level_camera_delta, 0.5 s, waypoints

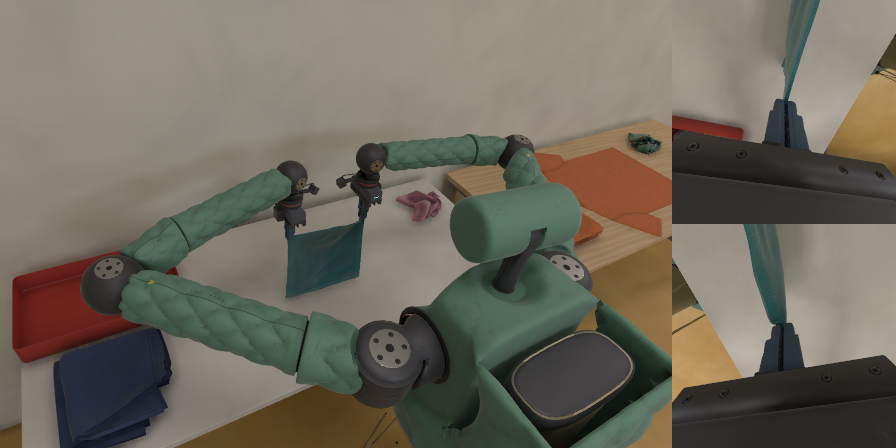R 161 879 1096, 1 100 0, -48 0 88, 3. L -62 879 973, 0 100 0, 49 0 -87, 2. Base. Camera 1990, 6 65 76, 100 -9 0

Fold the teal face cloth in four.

R500500500500500500502 L500500500500500500498 B500500500
